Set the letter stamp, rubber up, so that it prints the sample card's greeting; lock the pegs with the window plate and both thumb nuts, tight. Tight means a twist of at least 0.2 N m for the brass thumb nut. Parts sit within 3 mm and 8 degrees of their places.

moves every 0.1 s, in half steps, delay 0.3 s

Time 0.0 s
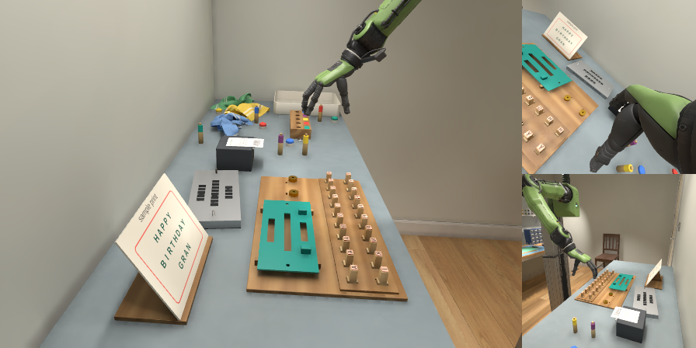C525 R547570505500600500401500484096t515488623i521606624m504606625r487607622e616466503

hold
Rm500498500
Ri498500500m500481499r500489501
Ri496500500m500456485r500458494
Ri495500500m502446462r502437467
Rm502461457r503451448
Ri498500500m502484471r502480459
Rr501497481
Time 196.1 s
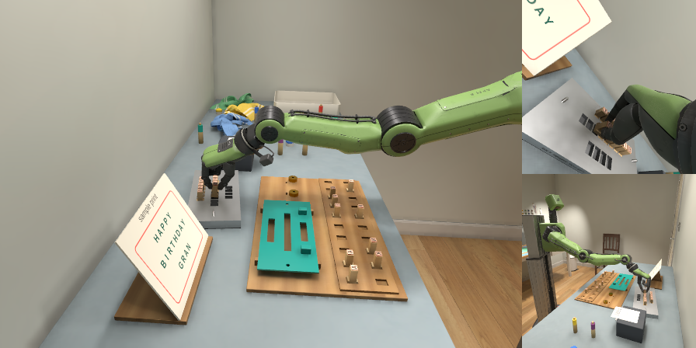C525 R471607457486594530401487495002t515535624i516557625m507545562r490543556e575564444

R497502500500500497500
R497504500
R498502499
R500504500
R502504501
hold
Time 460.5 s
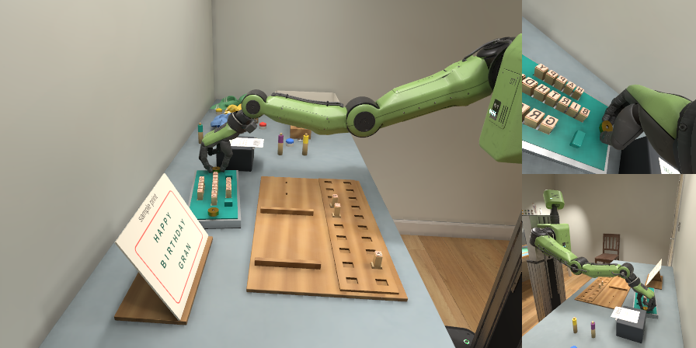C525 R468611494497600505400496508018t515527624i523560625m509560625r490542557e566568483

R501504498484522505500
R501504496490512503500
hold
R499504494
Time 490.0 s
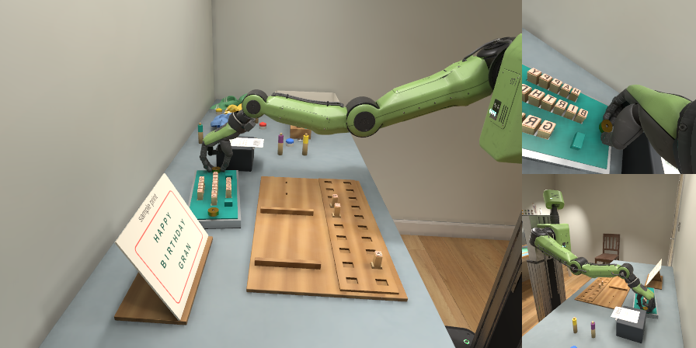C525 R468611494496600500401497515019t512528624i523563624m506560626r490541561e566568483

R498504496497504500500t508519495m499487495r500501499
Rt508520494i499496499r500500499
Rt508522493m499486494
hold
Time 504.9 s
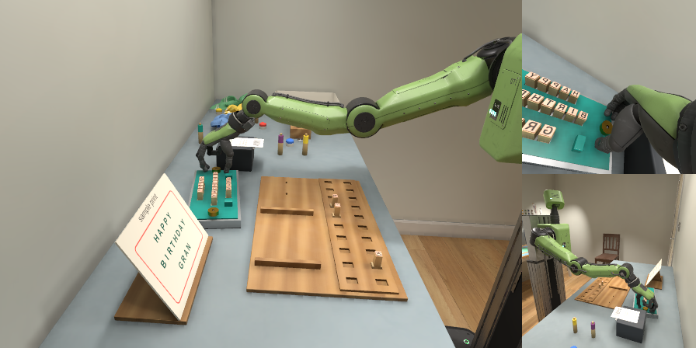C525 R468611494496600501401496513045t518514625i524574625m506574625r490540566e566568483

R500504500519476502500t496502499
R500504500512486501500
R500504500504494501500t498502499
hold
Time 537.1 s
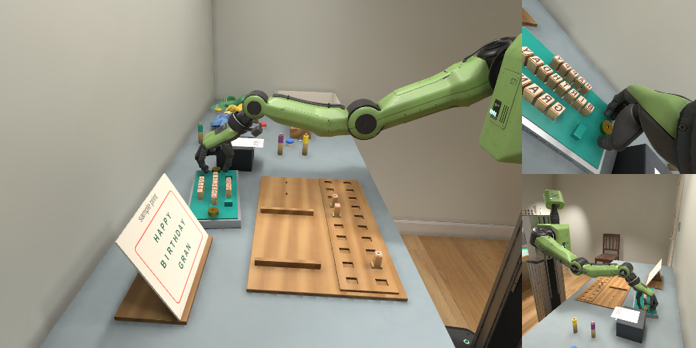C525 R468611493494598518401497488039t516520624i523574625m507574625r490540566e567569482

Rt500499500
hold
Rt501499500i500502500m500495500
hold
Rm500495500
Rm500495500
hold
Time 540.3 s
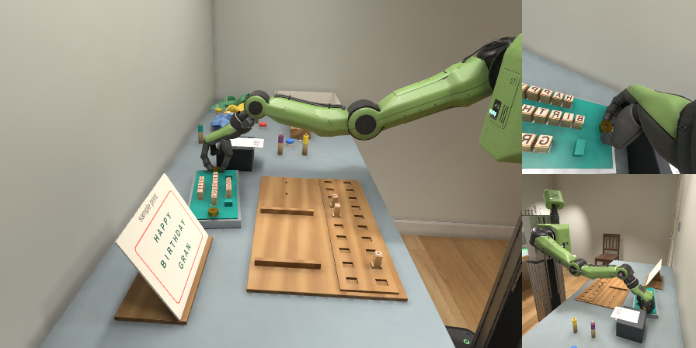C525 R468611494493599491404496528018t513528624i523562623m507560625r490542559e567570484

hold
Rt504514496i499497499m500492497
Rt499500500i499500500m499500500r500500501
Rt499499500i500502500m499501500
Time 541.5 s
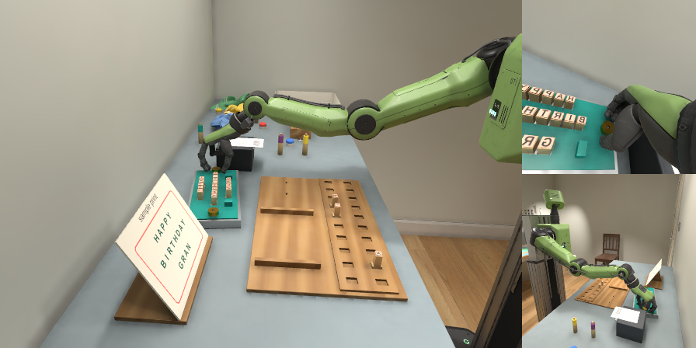C525 R468611494494599491404496528038t514521624i523572625m506574625r490541562e567570484

hold
hold
R501502498508488499500
R501498498516478495500
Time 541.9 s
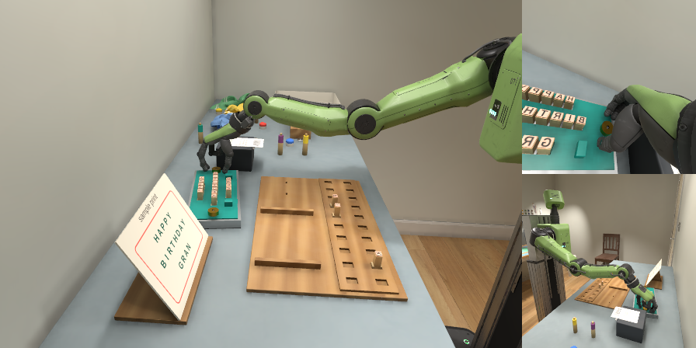C525 R468611494494599491404496528042t515517624i524574626m506575625r490540566e567570484

R498498499521472496500t500498500
R498498499521472499500t499500500
R501498496521472499500t498504500
R501498496521472499500t498504500
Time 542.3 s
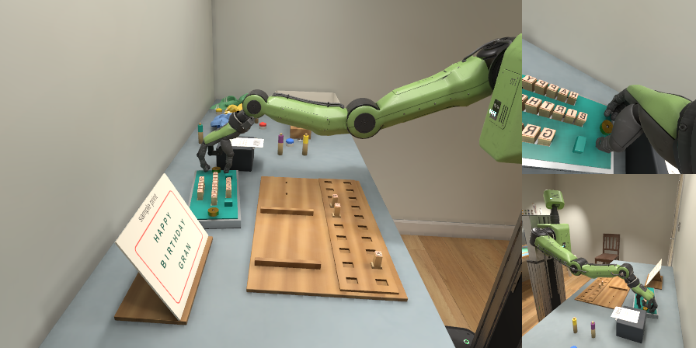C525 R468611494497600498402497517044t517515625i524573626m506574625r490540566e567569484

R501500496520472500500
R500500497519476502500t500502500
R501502498512484501500
hold
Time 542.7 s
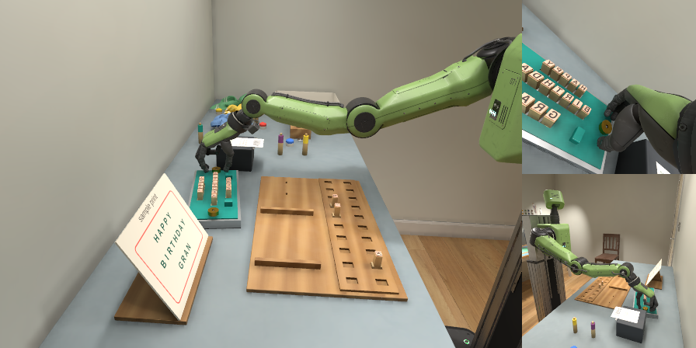C525 R468611494496599513400497496041t515518625i524573626m506574625r490540566e566568483

hold
R500500500500500500500
hold
hold
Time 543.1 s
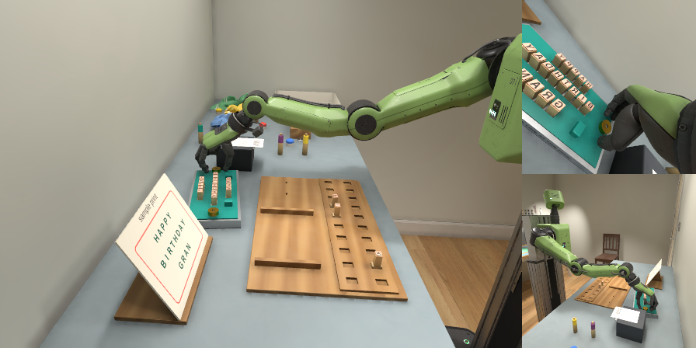C525 R468611494494598520401497486039t515519625i524573626m506574625r490540566e567570482

Rt500506500i500494500m500495500
hold
Rt500506500i500494500m500495500
Rt500505500i500494500m500495500
Rt500505500i500494500m500495500
Rt500500499i500494500m500495500
Ri500494499m500495500
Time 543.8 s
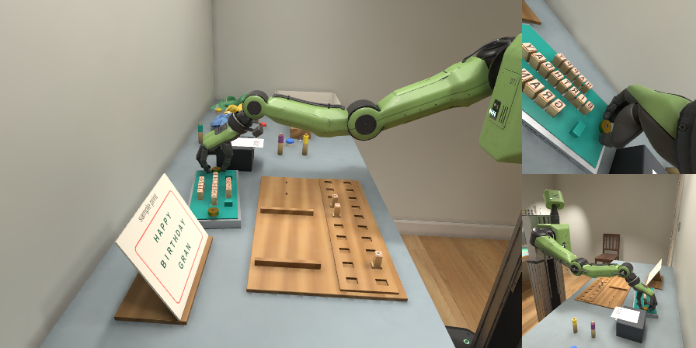C525 R468611494494598520401497486027t515525625i524567626m506568625r490540566e567570482

Ri500499499m500495500
Rm500495500
R501500498i499499500m501500500
Rt501512497i498492498m500496497r500500499
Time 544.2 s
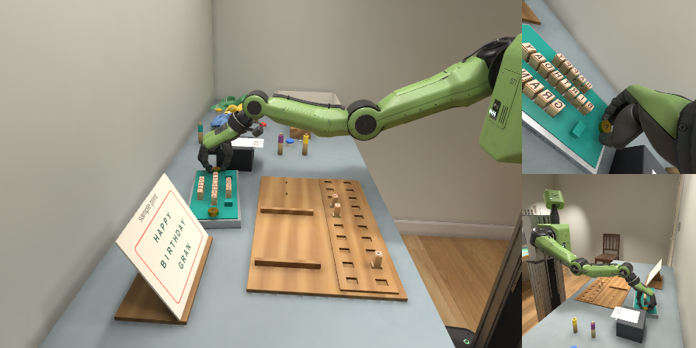C525 R468611494494598520401496486022t515525624i524562626m506562625r490540566e567570482

Rt502521494i498488496m499491495r500500497
Rt502523493i498487495m499489495
Rr500500497
Rt502524492i498486495m500489495r500500497
Rt502527490i498485494m500488494
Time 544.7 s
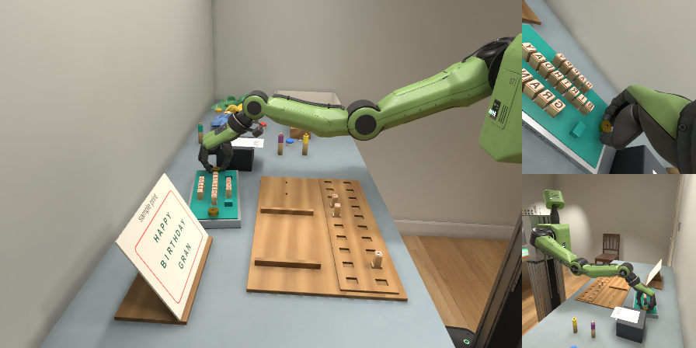C525 R468611494494598520401497486018t515527624i524561625m506560625r490540564e567570482

R500498500496506499500t503530489i497483494m500486494r500500497
R500498500487516500500t503531488m499486493
R500498500480524500500r500501497
R500498500478528499500
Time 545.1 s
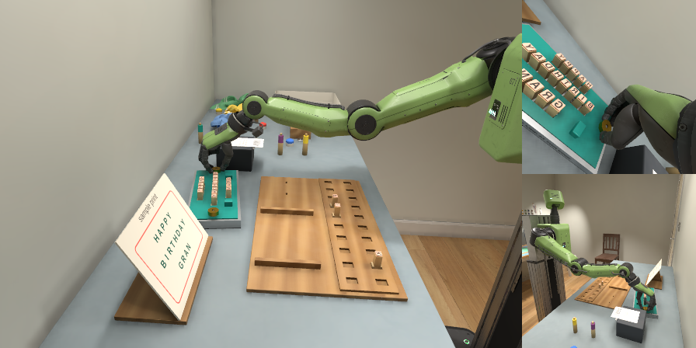C525 R468611494494598519401497487017t516528624i525561625m506559625r490540561e567570482

R499498502480528500500
R500500503480528503500r500501498
R500500503479528504500
R500500503479528504500t509531488m500485493r500501499
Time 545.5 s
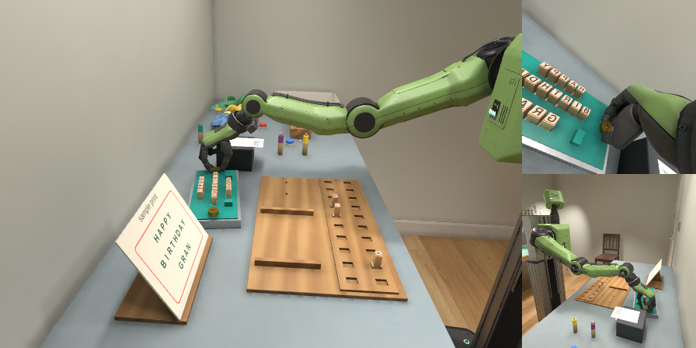C525 R468611494497600506400497505016t512528624i524559625m505560625r490541557e566568483

R500500503485522503500
hold
R500500500497504500500t513531488i497486494
hold
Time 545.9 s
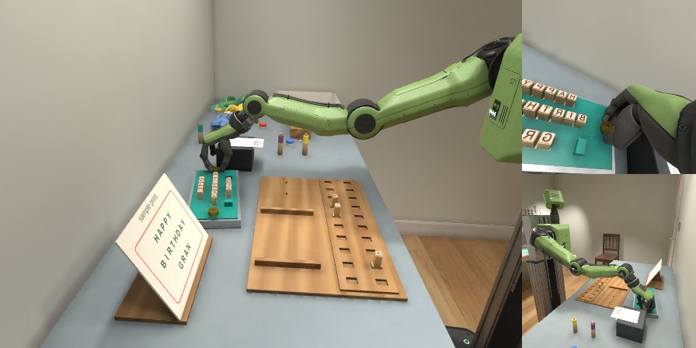C525 R468611494494600493403496525016t509529623i524558625m506560625r490542556e567569484

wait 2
R501500498500500500500t514531487m499484492
hold
Rt515531487
hold
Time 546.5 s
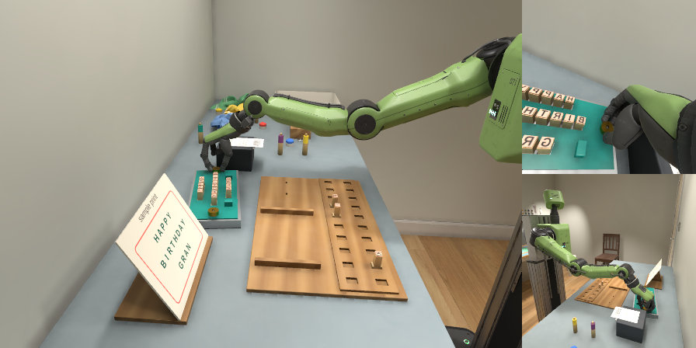C525 R468611494494599491404497528016t509529623i525558625m506560625r490543556e567570484

Rt515531487i496485493
Rt508516496i498492497m500491497
Rt499500500i500499500m500499500
Rt499499500i500501500m500501500
R500500500t500498500i500503500m500502500
Rt501497500i500504500m500503500
Rt503493500i500511500m500508500r500499502
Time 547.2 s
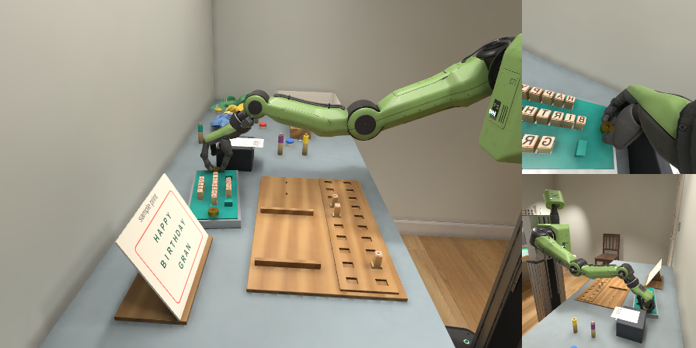C525 R468611494494599491404496527018t510528624i525559625m505561625r490543556e567570484

Rt504491500i500512500m500511500r500499505
Rt504496501i499509500m501508500r500498507
Rr500498506
Rt502501501r500499505
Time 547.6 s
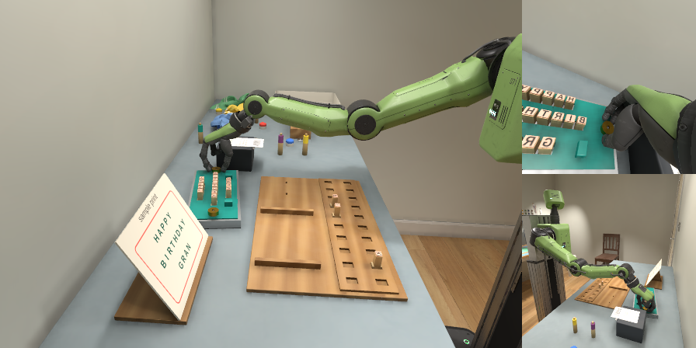C525 R468611493494599491404497528027t510523624i525565625m505566625r490542556e567570484

hold
hold
R500498500508490499500
R500498500515478497500
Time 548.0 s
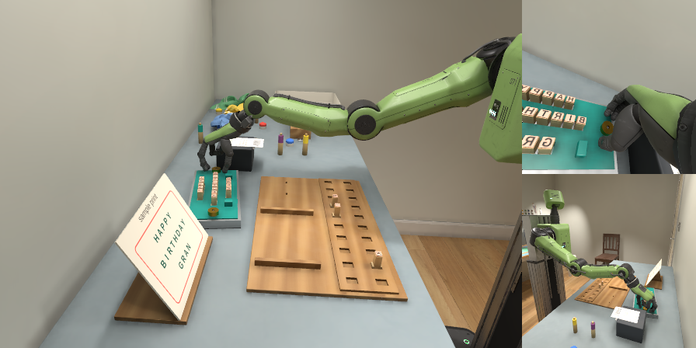C525 R468611494494599491404497528040t514519625i524574625m506574625r490540564e567570484

R500498497518474496500
R500498497520474497500
R500500497520474497500
R500500497520474497500
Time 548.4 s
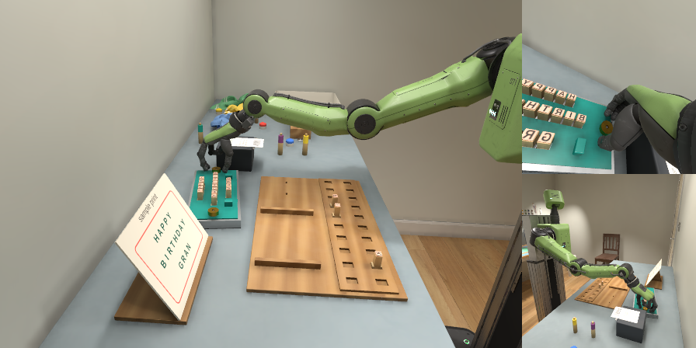C525 R468611494495600496402496520040t515519625i524574625m506574625r490540566e567569484

R501500496520474500500
R502500497519474502500
R502502497520474503500
R501500496519476502500
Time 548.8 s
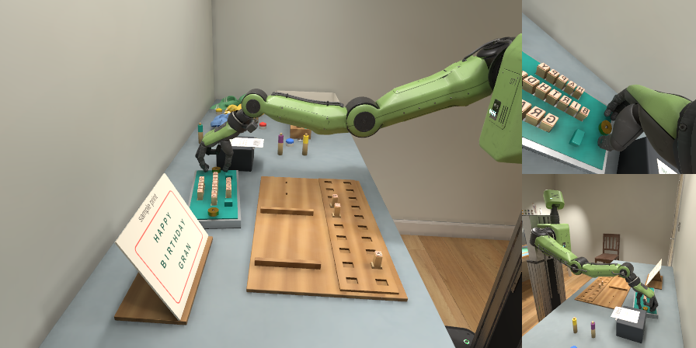C525 R468611494497600509400497501040t515519625i524574625m506574625r490540566e566568483

R501502496512484501500
hold
hold
hold
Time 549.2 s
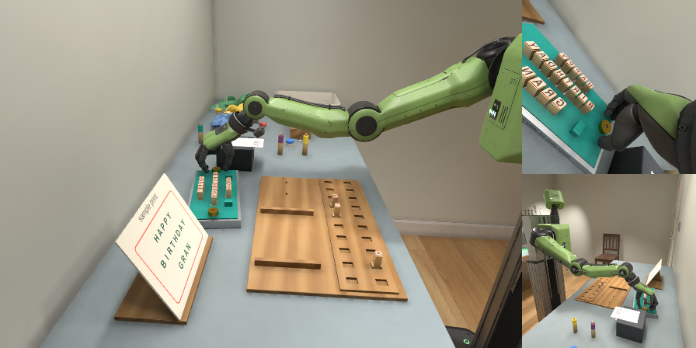C525 R468611494492597523402496482040t515519625i524574625m506574625r490540566e567570482

Rt500507500i500495500m500495500
R500500500500500500500
Rt500506500i500495500m500495500
Rt500506500i500495500m500495500
Rt500501500i500495500m500495500
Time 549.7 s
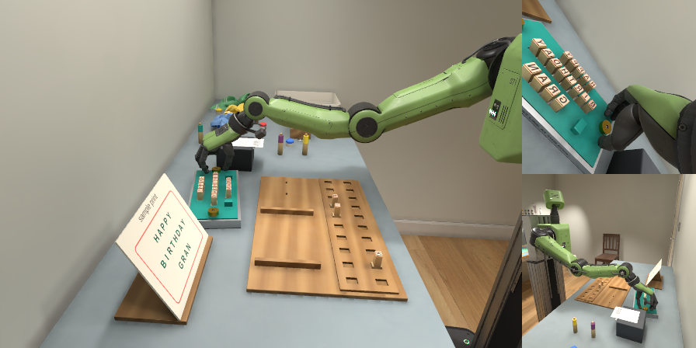C525 R468611494491597525402496479037t515521625i524573625m506573625r490540566e567571481

Rt500500499i500495500m500495500
Ri500495500m500495500
Ri500495500m500495500
Rm500495500
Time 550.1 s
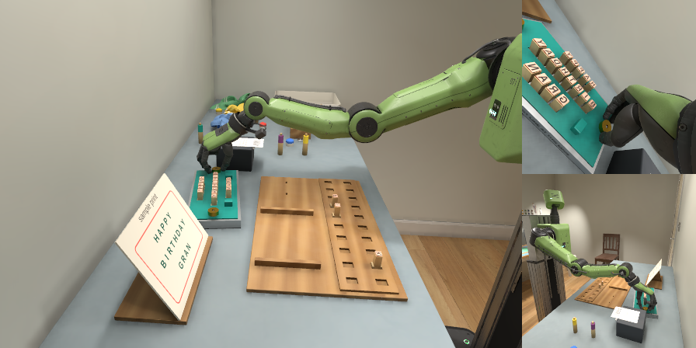C525 R468611494491597525402496479024t515526625i524565625m506566625r490540566e567571481

Rt501507499i499496499m500497499
Rt502521494i498490496m500492495r500501498
Rt504533488i497484494m499486492r500500497
Rt504535486i497483493m499484492r500500497
Rt505535486i497481493r500500497
R500500500496506499500r500500497
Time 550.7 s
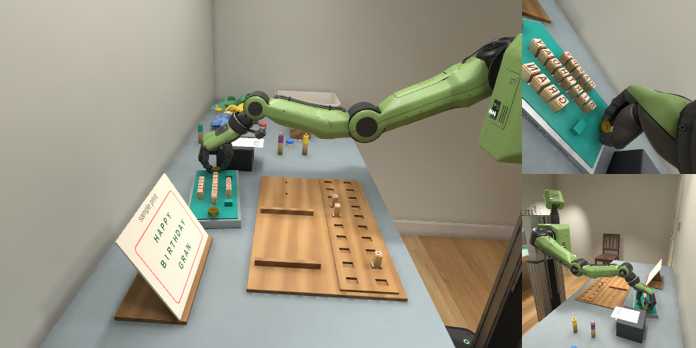C525 R468611494491597525402496479019t515527624i524561626m506561625r490540565e567571481

R499500502487518497500i497481492r500500497
R499500502480526497500r500501497
R499500502477530497500
R499500502477530497500t508535485r500501498
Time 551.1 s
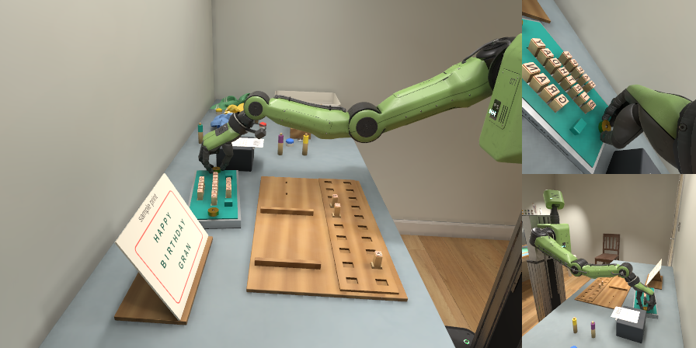C525 R468611494492597524402496481017t514528624i524561626m506559624r490541561e567571482

R500500503477530500500
R502500501478530503500t511535485m499485493r500501498
R499500502478530503500
R499500502483522502500
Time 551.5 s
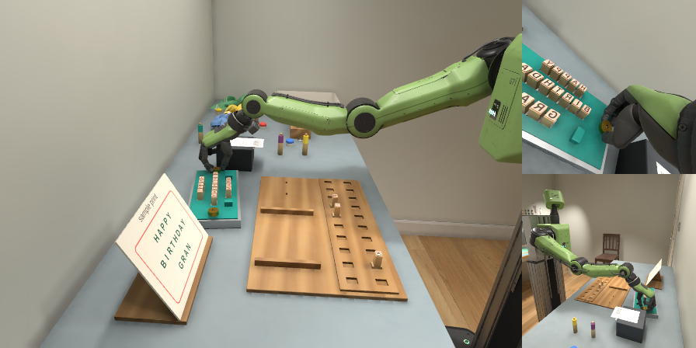C525 R468611494497600509400497501016t510529624i525559625m506559624r490542558e566568483

R498500499492512501500
R498500499t513534486m500483492r500501500
hold
Rt515534485
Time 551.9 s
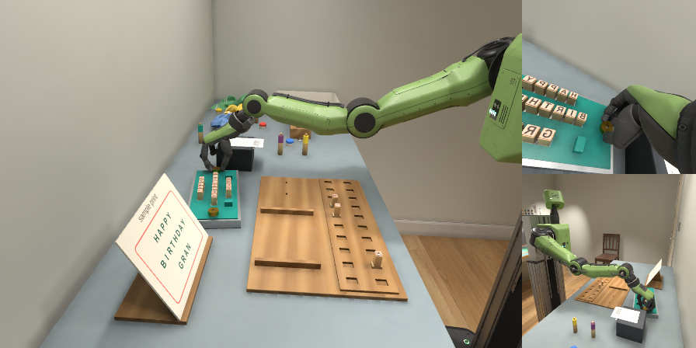C525 R468611494496600495402497521015t509529623i525559625m505560625r490543556e567569484

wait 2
R498500499492512504500
R498500499484522505500t515534485i495482492
R498500499486518505500
Rt516534485
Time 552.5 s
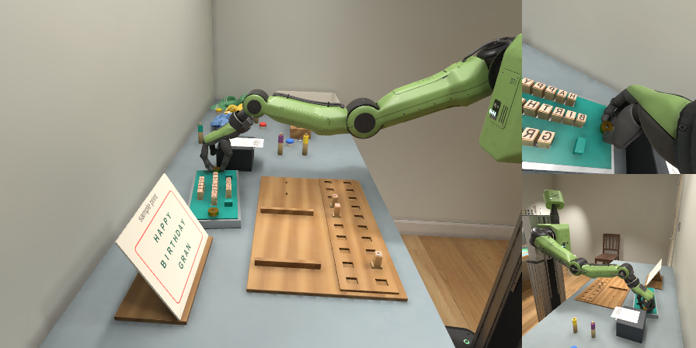C525 R468611494496600495403497522015t510529623i525558625m505560625r490543556e567569484

hold
Rt517535485
hold
hold
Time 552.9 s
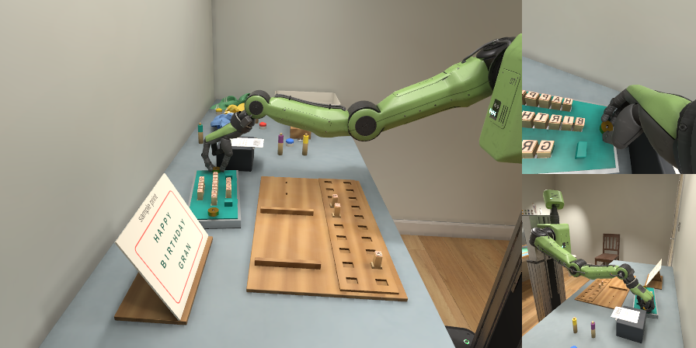C525 R468611494492599488405497532015t510529623i525558625m505560625r490543556e568571484

Rt510519494i497490496m500491496
Rt499500500i500499500m500499500
Rt500499500i500502500m500501500
Rt501498500i500503500m500502500
Rt502498500i500504500m500503500
Rt503494500i500509500m500508500r500499502
Rt505490500i499512500m501512500r500499505
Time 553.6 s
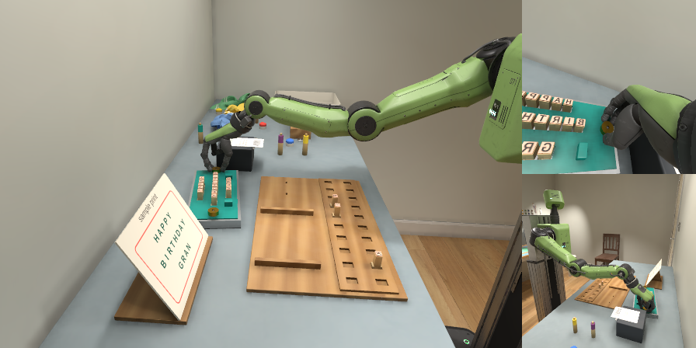C525 R468611494492599488405497532020t508527624i526560625m505562625r490543556e568571484

Rt504494500m501508500r500499505
Rt503498500i499505500r500499505
Rt501501500r500499505
Rr500498504
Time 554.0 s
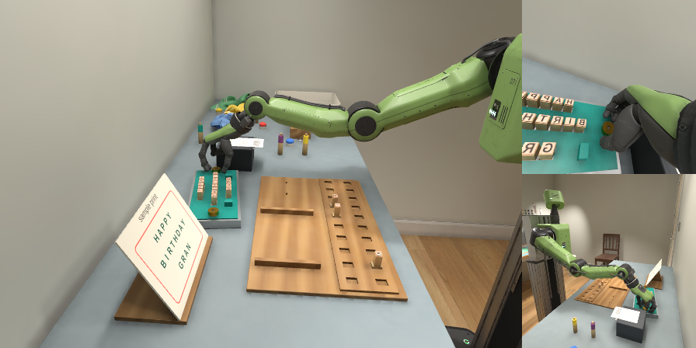C525 R468611493492599487406497533038t513519624i525571625m506573625r490542559e568571484

hold
hold
hold
R500480500
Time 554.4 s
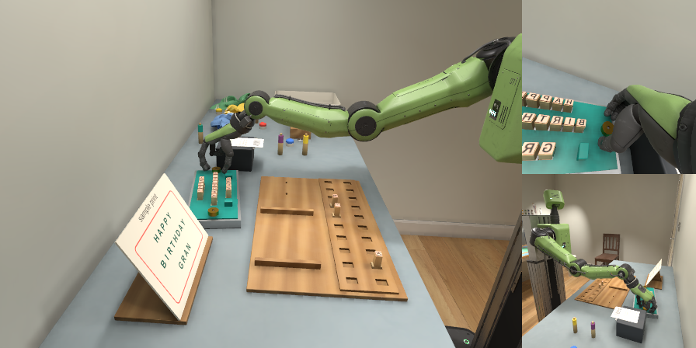C525 R468611493492599487406496533040t515519624i524574625m506574625r490540566e568571484

R502460501
R507440508498504499500
R514434518497508500500
R528436542498514499500
R543450566500518497500
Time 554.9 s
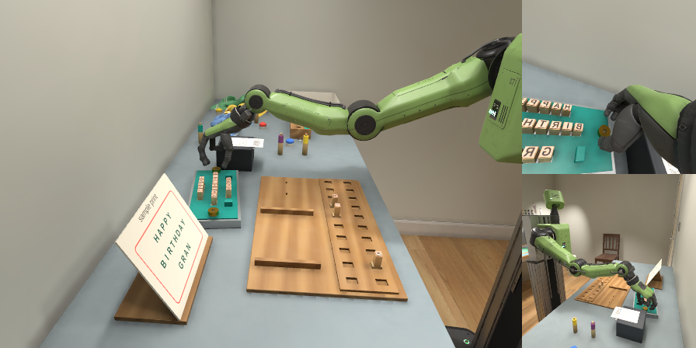C525 R468606494492599487406496533040t515519624i524574625m506574625r490540566e567570484

R553468579502518494500
R556482584505518494500
R557490587505520494500
R557496587506520495500
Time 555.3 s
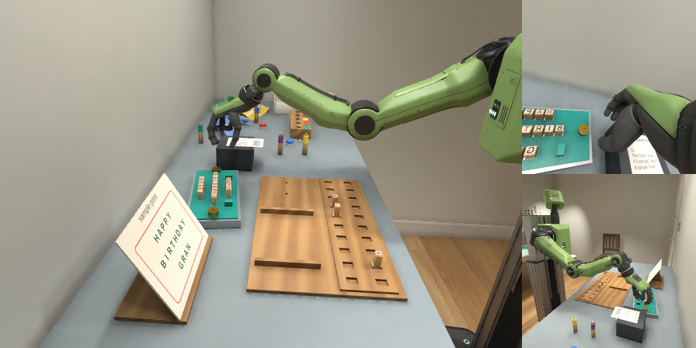C525 R475593504491599487410497543040t515519624i524574625m506574625r490540566e569571488

R558500588508518493500
R558500588508518493500
R558500585506520492500
R556500581506518492500
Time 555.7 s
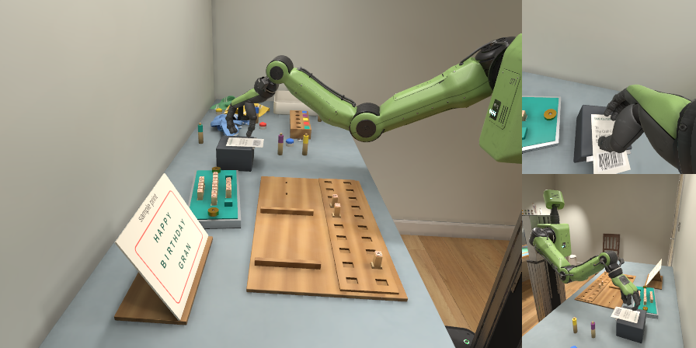C525 R487592522494600492416499555040t515519624i524574625m506574625r490540566e574576498

R551500575508516493500
R543498566506514495500
R527500541
hold
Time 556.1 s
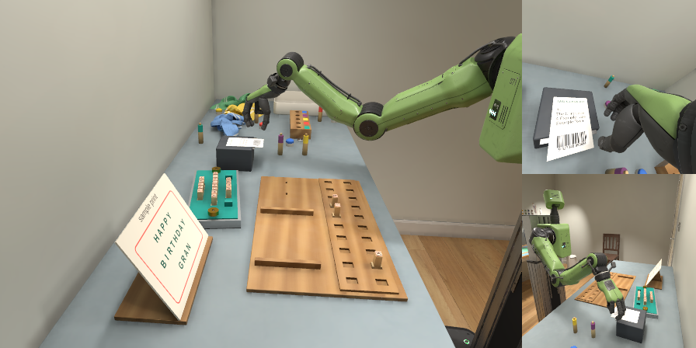C525 R499592540498600498425500566040t515519624i524574625m506574625r490540566e580578508

R502500501501500498500
hold
R500500500500500500500 B500500501
B499500507
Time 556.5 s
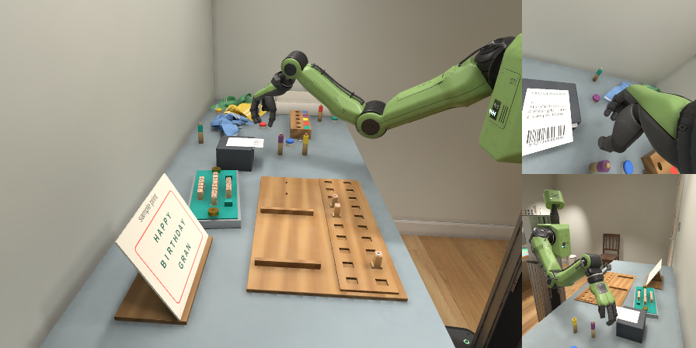C525 R503592547500600500428500570040t515519624i524574625m506574625r490540566e584578513

B498500518
B497500532
R498498496 B495500545
B494500556
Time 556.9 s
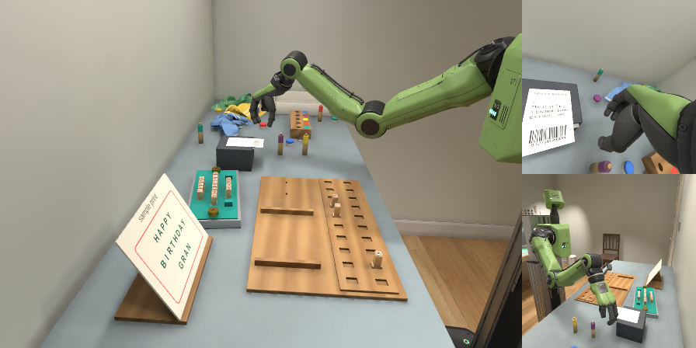C525 R502592545500600500427500569040t515519624i524574625m506574625r490540566e583578513

B493500565
R501500498 B492499572
R500500497 B491499577
B491499579
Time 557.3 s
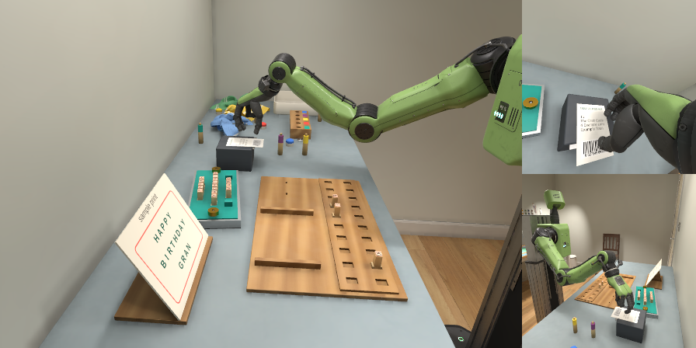C525 R489592523500600500418500558040t515519624i524574625m506574625r490540566e575578503

R501498498500500500500 B492499578
B492499575
B492499570
R500500500 B493500563
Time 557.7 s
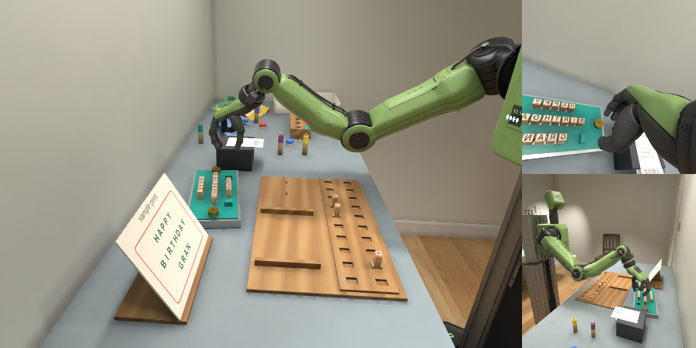C525 R476592483500600500408500538040t515519624i524574625m506574625r490540566e564578484

B494500554
B495500542
R499500502 B497500529
B499500515
